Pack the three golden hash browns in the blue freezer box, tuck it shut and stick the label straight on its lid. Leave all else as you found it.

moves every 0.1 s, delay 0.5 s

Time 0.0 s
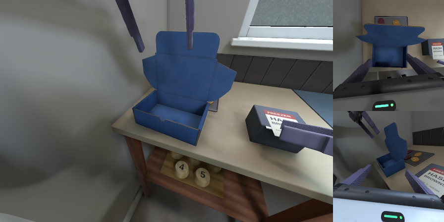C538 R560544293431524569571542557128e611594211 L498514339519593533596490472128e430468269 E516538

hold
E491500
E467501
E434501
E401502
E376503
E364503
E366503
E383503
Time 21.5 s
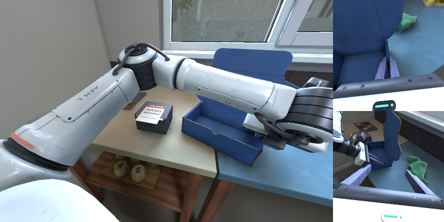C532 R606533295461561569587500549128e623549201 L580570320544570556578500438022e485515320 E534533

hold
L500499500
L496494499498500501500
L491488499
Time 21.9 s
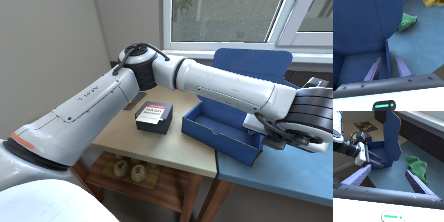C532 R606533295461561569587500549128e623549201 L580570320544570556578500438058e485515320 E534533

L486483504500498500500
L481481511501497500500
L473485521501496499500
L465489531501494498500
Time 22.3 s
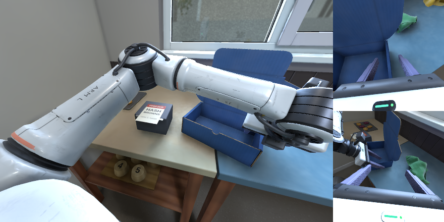C532 R606533295461561569587500549128e623549201 L579570320544571555578500438074e484514320 E534533

L458493538502493499500
L455496541502493499500e454500513
L454499542502494499500
L453499542501494500500
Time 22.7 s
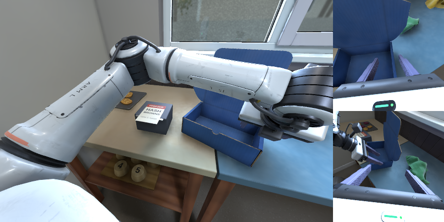C532 R606533295461561569587500549128e623549201 L572562323543571556580500440074e476511323 E534533

L452501541501494500500
L452501540502494500500
L451502539502494501500e454508498
L451503539501494501500
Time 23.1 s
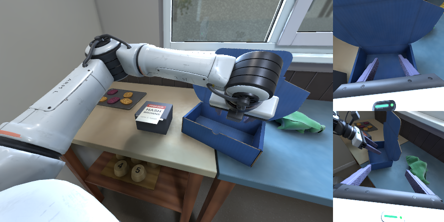C532 R606533295461561569587500549128e623549201 L554559339539568562585499448074e456512329 E534533

L452503539501493500500
L451505539501493500500
L451505539502493500500
L451505539502493500500e463512487
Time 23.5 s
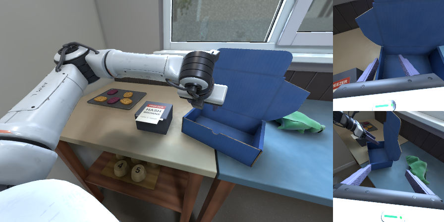C532 R606533295461561569587500549128e623549201 L533560357534567566589499455074e435517330 E534533

L450505538501493500500
L450505538501493500500
L450508538501492500500
L450508537501492500500
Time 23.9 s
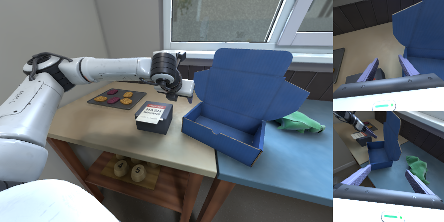C532 R606533295461561569587500549128e623549201 L512561374527566570593500464074e416524326 E534533

L450508536501493500500
L450509536501493500500
L450509536502493500500
L450509536502492500500
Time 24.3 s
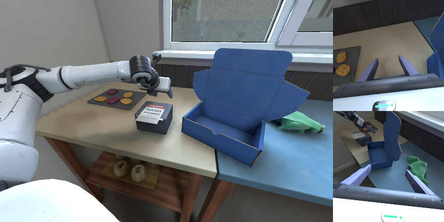C532 R606533295461561569587500549128e623549201 L490564391520565574596500474074e403530320 E534533

L450509536501492499500
L450509536501493499500e496502496
L450509535501493500500e498500498
L452507534501493500500e501498500
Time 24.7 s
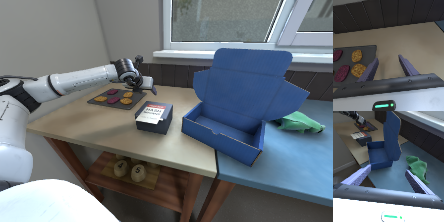C532 R606533295461561569587500549128e623549201 L468568407512564576599500484074e396535315 E534533

L462506527501494500500
L474504519501496500500
L487502509
L496500503
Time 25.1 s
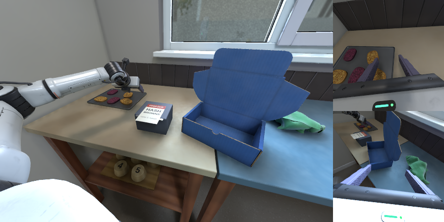C532 R606533295461561569587500549128e623549201 L446572422504563578600500495074e394537314 E534533

hold
hold
hold
hold
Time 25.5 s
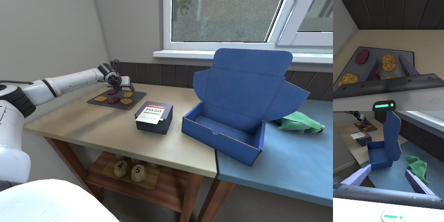C532 R606533295461561569587500549128e623549201 L431575433498562579600499503074e395536315 E534533

L501500500
hold
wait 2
L501506502500501500505
L502512504
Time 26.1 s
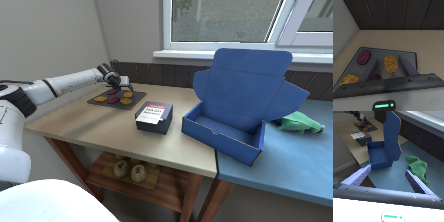C532 R606533295461561569587500549128e623549201 L431574433498562579600500503074e395536315 E534533

L502517505500502500500
L502517506
L500515506
L500511504
L501505502
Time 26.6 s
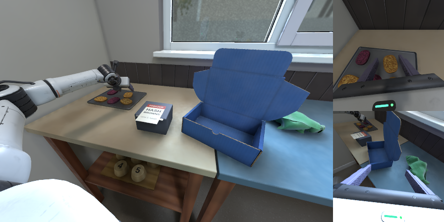C532 R606533295461561569587500549128e623549201 L431577434499562579600500502074e395537315 E534533

L500501501
hold
L500500500
L500500500500500500475
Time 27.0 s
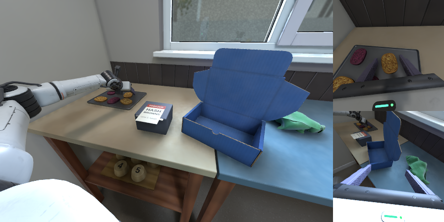C532 R606533295461561569587500549128e623549201 L432583436500562579600499500079e397537316 E534533

hold
hold
hold
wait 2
L500500500500500500495
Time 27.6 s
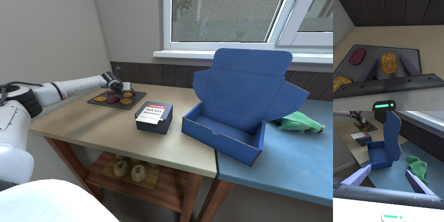C532 R606533295461561569587500549128e623549201 L432584437500562579600500500079e397537317 E534533

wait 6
L503491498500501500500
L508483495500502500500
L517481488500503500500
L527484482500504501500
L538488475500505501500
L547492468499507500500
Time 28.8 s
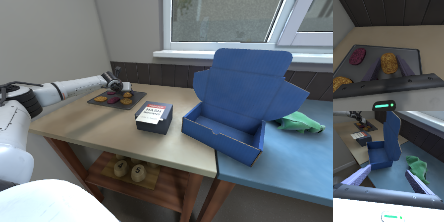C532 R606533295461561569587500549128e623549201 L432584436500562579600500500059e397537316 E534533

L551492465499507500500
L552491465499507500500e504495503
L552489466500508500500e507492505
L551488466500508500500e510491507
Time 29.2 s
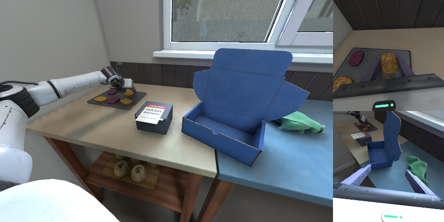C532 R606533295461561569587500549128e623549201 L441576430504561579600501495059e396537315 E534533

L551487466499507500500
L551487466499507500500
L552487465499507500500
L551487465499507500500e521486512
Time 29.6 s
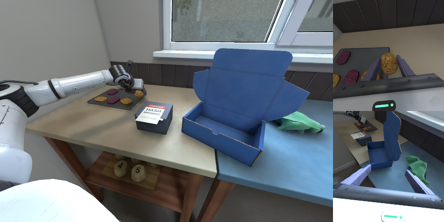C532 R606533295461561569587500549128e623549201 L463572415512562578599501485059e397535316 E534533

L551487465500507500500e525484512
L551488464500508500500e529484512
L551490463500508500500e530485511
L550492463500508500500
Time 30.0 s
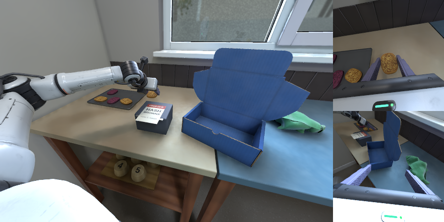C532 R606533295461561569587500549128e623549201 L485566401520562576597501474059e404531321 E534533

L549495462499508501500
L549497461499508501500
L548501460499507500500e539487506
L547505459499507500500e541488504
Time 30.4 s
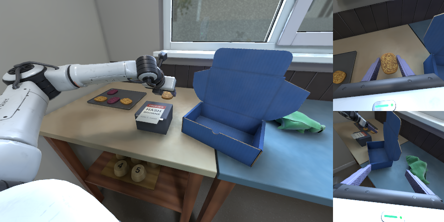C532 R606533295461561569587500549128e623549201 L507561385528563573593501464059e416524326 E534533

L547510459499507500500e543493503
L548514461499508500500e545498501
L548519465498507500500e546501499
L548522469498507500500
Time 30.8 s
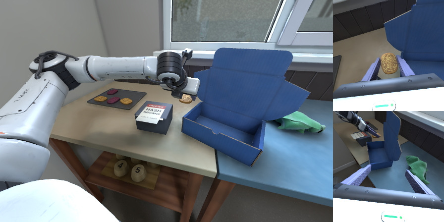C532 R606532295461561569587500549128e623549201 L529559368535563569588502453059e433518330 E534533

L543525476498506500500
L535527483498504500500
L524527491499503500500
L515525496
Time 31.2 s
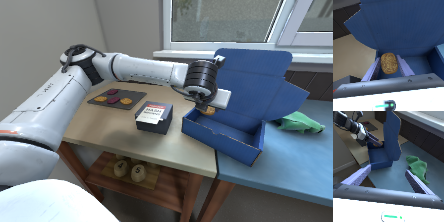C532 R606533295461561569587500549128e623549201 L550564351542565564583502444059e453516331 E534533

L508520499
L504515501
L502508501e501501500
hold
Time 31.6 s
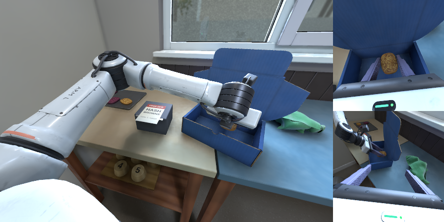C532 R606533295461561569587500549128e623549201 L567575341545567559579500439059e468522329 E534533

L500504502501500499500
L500503502
hold
L500501500500500500500
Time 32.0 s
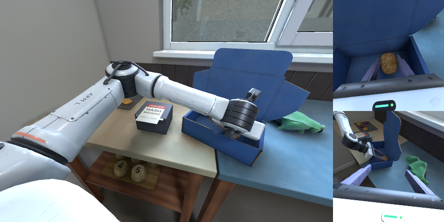C532 R606532295461561569587500549128e623549201 L570582341546568558578500438059e471525330 E534533

hold
hold
L500500501
L500500500500500500500
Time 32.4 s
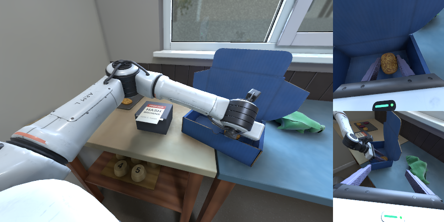C532 R606533295461561569587500549128e623549201 L570583341546568557578500438059e471524329 E534533

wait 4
L500500500500500500515
hold
hold
hold
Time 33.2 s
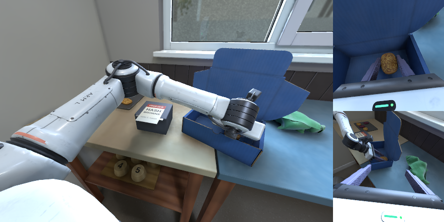C532 R606533295461561569587500549128e623549201 L570583340545569557578500438059e470524329 E534533

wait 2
L500498501
L497490501502500498500
L492480501503499498500
L485473504503498499500
L479471510502496500500
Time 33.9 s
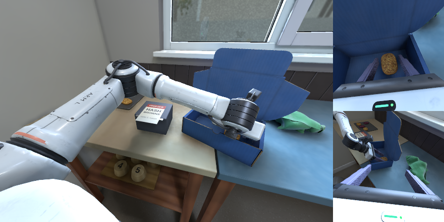C532 R606533295461561569587500549128e623549201 L570583340545569557578500438074e471524329 E534533

L468472519502493501500
L459474527503491501500e469485501
L452478532503489500500
L448482534502487500500
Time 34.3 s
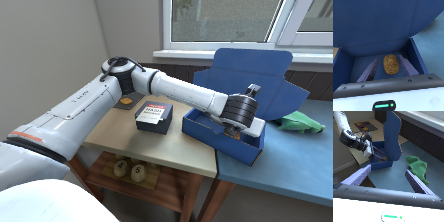C532 R606533295461561569587500549128e623549201 L567575341546566560579500439074e467521330 E534533

L446487534501485500500
L444491532500483499500e465499499
L443496531500482499500e467501498
L442499531500482500500e468504497
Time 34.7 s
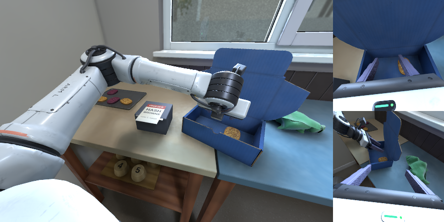C532 R606533295461561569587500549128e623549201 L550564352538564567586503449074e453516330 E534533

L441502530500482501500e470505496
L441504529500482501500
L441506529501482501500
L441508529501482501500
